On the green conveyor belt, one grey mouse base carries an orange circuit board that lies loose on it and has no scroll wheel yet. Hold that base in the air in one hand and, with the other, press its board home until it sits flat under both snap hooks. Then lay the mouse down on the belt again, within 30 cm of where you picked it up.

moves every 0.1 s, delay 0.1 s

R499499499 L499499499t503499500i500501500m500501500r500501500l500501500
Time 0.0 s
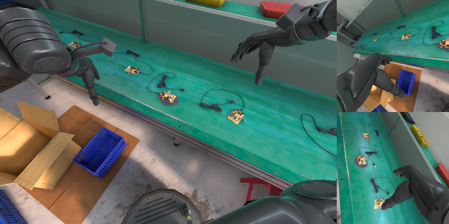C554 R562560339500600500470500595096t515488623i521606624m504606625r487607622l472604602e628527266 L444577330500600500530500405096t515512623i521394624m504394625r487393622l472396602e386549266

Lt502488502m500515501r500510501l500510505
Lt501482502i501514503m500517501r499517503l497514506
Lt500481501i502517504m499513502r497517502l496515506
Lt501486500i503517503m499516499r497517501l497515504
Lt501492499i502517501m500516498r499517499l498515503
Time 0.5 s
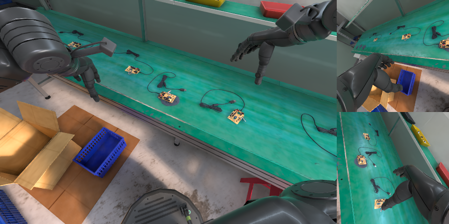C554 R562560340500600500470500595096t515488623i521606624m504606625r487607622l472604602e628526266 L444577330500600500530500405068t517493625i523409628m503411627r485411624l468412609e386549266

Li500517500m500516497r501516498l499515502
Li499517499m501515496r502516497l502514501
Li498516498m501515495r502515496l504514499
Li498516496m501514494r502515495l505513498
Li498516495m500514493r502514494l505513497
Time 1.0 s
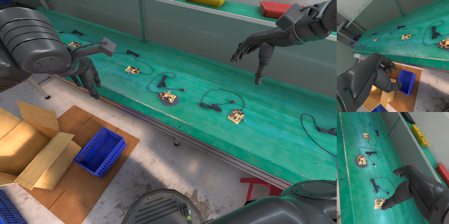C554 R562560340500600500470500595096t515488623i521606624m504606625r487607622l472604602e628526266 L444577330500600500530500405033t518487624i522439626m504440620r487440619l471438611e386549266

Li499515494m500513492r502514493l505512496
Li499513494m501512491r501513492l505512495
Li499509494m501511492r501512491l505512495
Li499506495m501510493r502511491l505511494
Li500504496r502510490l505510493
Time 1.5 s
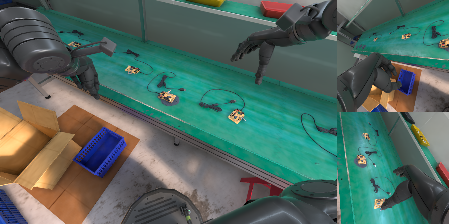C554 R562560340500600500470500595096t515488623i521606624m504606625r487607622l472604602e628526266 L444577330500600500530500405014t518487624i520458617m505459607r490461606l479457603e386549266

L499498498i500504496r501510490l504509493
Li500504496r501509489l503506494
L499498498i500503496r501508489l503504495
Li500502496r501505491l503502496
Li500502496r500502493l503502496
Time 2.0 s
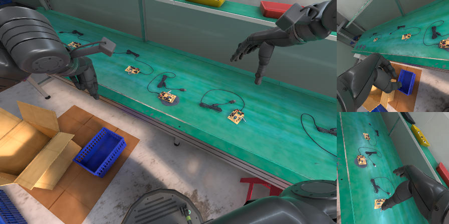C554 R562560340500600500470500595096t515488623i521606624m504606625r487607622l472604602e628526266 L444577330500600500530500405009t518487624i520463610m505462605r492474590l481468593e386549266

Li499502496r500500494l502501496
Rm500512498 Li500502496r500500495l502501496
Rm500517495 Lr500500495l502500496
Rm501516494 Lr500499495l503500496
Rm501516493 Lr500499495l503500496
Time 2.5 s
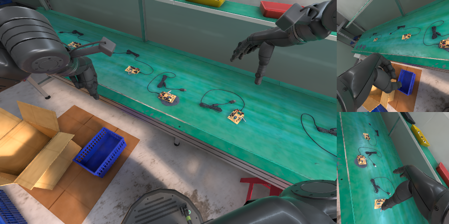C554 R562560340500600500470500595096t515488623i521606624m504622621r487607622l472604602e628526266 L444577330500600500530500405008t518487624i520466605m505462605r492474582l481470587e386549266

Rm500516492 Lr500499495l503501495
Rm500514492 Lr499499495l502500495
Rm500511493 Lr499498496l502500495
Rm500508495 Lr499498496l502500496
Rm500506496 Lr500498496l502500495
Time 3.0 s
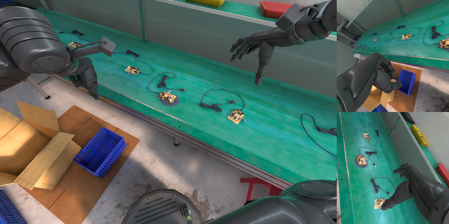C554 R562560340500600500470500595096t515488623i521606624m504643610r487607622l472604602e628526266 L444577330500600500530500405008t518487624i520466605m505462605r491471574l482471580e386549266

Rm500505496 Lr500498496l502500495
Rm500505497 Lr500498496l502500495
Rm500504497 Lr499497497l502499496
Rm500504497 Lr499498498l501499496
Rm500504497 Ll501499496
Ll501499496
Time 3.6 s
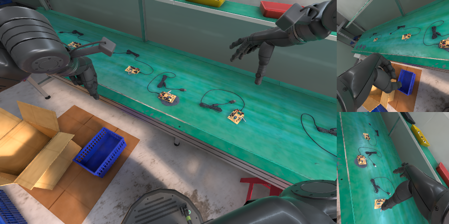C554 R562560340500600500470500595096t515488623i521606624m504652604r487607622l472604602e628526266 L444577330500600500530500405008t518487624i520466605m505462605r491467567l482470573e386549266

R500498498 Ll501499496
R499497497m500500499 Ll501499496
Rm500501498 Ll501499496
Rm500503497 Ll501498496
Rm500505494 Ll501498496
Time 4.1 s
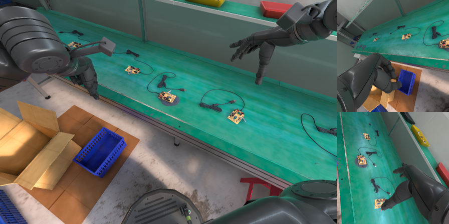C554 R562559339500600500470500595096t515488623i521606624m504652604r487607622l472604602e628526266 L444577330500600500530500405008t518487624i520466605m505462605r491467567l481469568e386549266

Rm500503496 Ll501498496
Rm500499501
R500505499 L500501498502501500500
R500515499m500498502 L502504497506503499500
R499529499 L504509495510505498500
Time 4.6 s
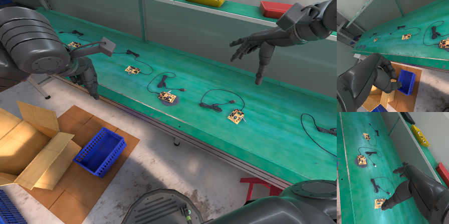C554 R562560339500600500470500595096t515488623i521606624m504655601r487607622l472604602e629527266 L444577330500600501530501405008t518487624i520466605m505462605r491467567l481467563e385549266

R498543498e504518500 L506513494514506498500
R494550500500501500500e502516504 L506515494516508498500
R489551503499504500500e500526515 L507516493517509497500
R484541506499505500500 L506514494515507497500
R483526507498506500500e489578535 L505511496511505498500
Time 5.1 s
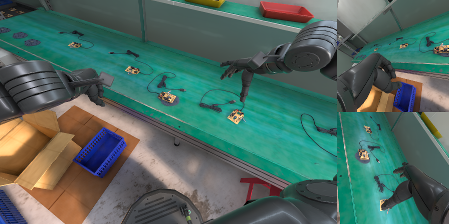C554 R559584340500600499473501596096t515488623i521606624m504653602r487607622l472604602e629546273 L448585328506596527518525405008t518487624i520466605m505462605r491467567l481467563e378561256

R483514508498507501500e482571533 L504507497509504499500
R481510507499506501500e477552530 L503507496508504499500
R478512507498507500500e473543530 L503508496508504498500
R468512513497511500500 L504510495512506498500
R457512518496514501500 L505515495515508498500
